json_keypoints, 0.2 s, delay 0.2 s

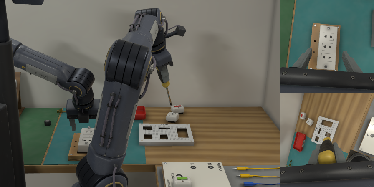R 443 -255 292, 49 -7 -87, -67 -66 -33, 29. L 385 -5 96, 44 16 -88, 34 -94 0, 76. Base. Camera -839 -609 726, 89 30 -35, 32 -95 0
{"right": {"points": [383.7, -246.4, 395.5, 459.5, -238.7, 299.6, 426.6, -271.0, 283.4]}, "left": {"points": [331.7, -23.9, 201.8, 401.0, -50.0, 95.8, 368.1, 40.3, 95.6]}, "base": [0.0, 0.0, 0.000]}

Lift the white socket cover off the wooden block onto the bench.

{"right": {"points": [383.9, -246.4, 395.6, 450.0, -248.3, 294.9, 436.5, -261.6, 288.3]}, "left": {"points": [350.9, -18.3, 165.1, 420.2, -44.3, 59.1, 386.9, 46.0, 58.9]}}
